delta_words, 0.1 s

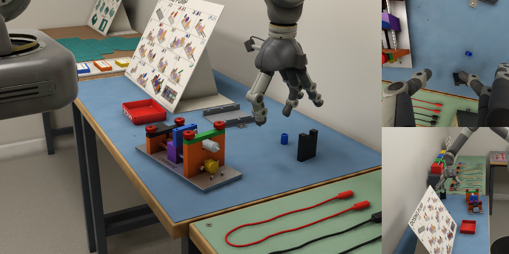R 187 375 994, -3 100 5, 80 -1 60, 62, tips 0 -44 175, 30 118 163, 0 41 178, -30 118 163. Camera 494, -1 38 92, 100 2 0

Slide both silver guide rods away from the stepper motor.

R left 49 up 14 away 4 tipaway 1 tipleft 2 open 1t500500500i500504497m500500500r500504497
